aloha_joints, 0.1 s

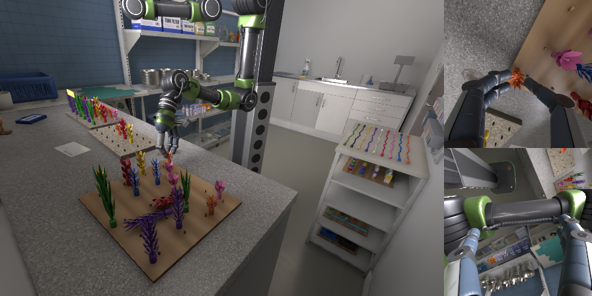R joints 0 79 129 0 111 0, 258 -222 1550, 0 0 -100, 100 0 0, 126, tips 0 -75 146, 12 74 147, -12 74 147. L joints 15 -7 118 -22 -77 -148, 443 359 974, 0 0 -100, 65 76 0, 20, tips 0 18 145, 12 -18 147, -12 -19 146. Torso joints 745. Base. Camera 558 1020 1324, -40 -80 -45, -91 41 6
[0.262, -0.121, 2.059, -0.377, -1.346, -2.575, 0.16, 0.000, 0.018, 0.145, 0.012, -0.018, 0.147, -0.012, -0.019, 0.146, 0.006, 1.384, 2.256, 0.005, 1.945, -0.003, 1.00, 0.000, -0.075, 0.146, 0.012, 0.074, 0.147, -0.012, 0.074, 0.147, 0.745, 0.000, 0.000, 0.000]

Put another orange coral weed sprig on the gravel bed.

[0.263, -0.118, 2.065, -0.376, -1.354, -2.579, 0.04, 0.000, 0.013, 0.144, 0.012, -0.014, 0.146, -0.012, -0.016, 0.145, 0.006, 1.384, 2.256, 0.005, 1.945, -0.003, 1.00, 0.000, -0.075, 0.146, 0.012, 0.074, 0.147, -0.012, 0.074, 0.147, 0.745, 0.000, 0.000, 0.000]
